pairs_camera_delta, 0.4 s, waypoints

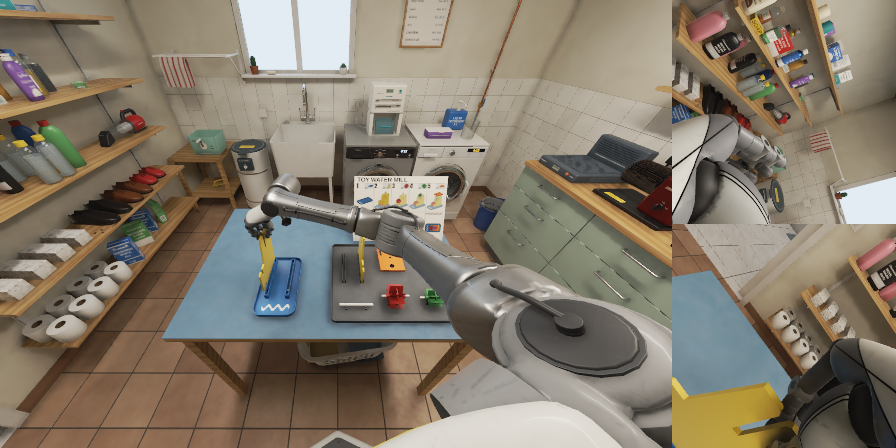R -258 41 802, -3 57 82, -99 12 -11, 1, tips 17 39 134, 25 58 135, 6 55 135, -11 53 132. L -513 -30 201, 34 -73 60, 89 5 -45, 104, tips 9 10 133, 25 -112 135, 6 -113 135, -11 -113 131. Base. Head -26 41. Camera 1579, 0 -76 -65

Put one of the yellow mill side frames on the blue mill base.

R: position x=+1 y=+14 z=+12 rotation rx=+0.0 ry=-0.5 rz=-0.4 grip=-1 thumb thumb_x=-1 thumb_y=+17 thumb_z=-6 index index_x=-1 index_y=-9 index_z=-3 middle middle_x=-1 middle_y=-5 middle_z=-2 ring ring_x=+0 ring_y=-2 ring_z=-1 | L: position x=+0 y=+0 z=+0 rotation rx=+0.0 ry=+0.0 rz=+0.1 | base forward=+0 left=+0 turn_left=+0.0 | head pan=+0.2 tilt=+0.0
